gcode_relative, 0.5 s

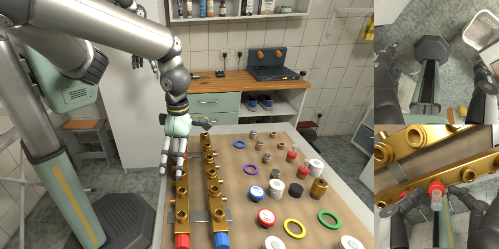R 173 -536 100, 1 -1 -100, -88 -48 0, 38, tips 0 -29 145, 23 102 129, 0 27 147, -23 102 129. L 408 -47 239, 0 0 -100, 0 -100 0, 126, tips 0 76 145, 23 -74 147, 0 -74 147, -23 -74 147. Base. Camera -132 -881 482, 60 61 -52, 70 -71 -4

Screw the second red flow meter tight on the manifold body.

T1 G91 G1 X0.1 Y-0.6 Z-0.1 A0.1 B0.2 C-2.9 S24.0
T1 M100 (thumb) 0.0 8.8 1.1
T1 M100 (middle) 0.0 -5.8 0.7
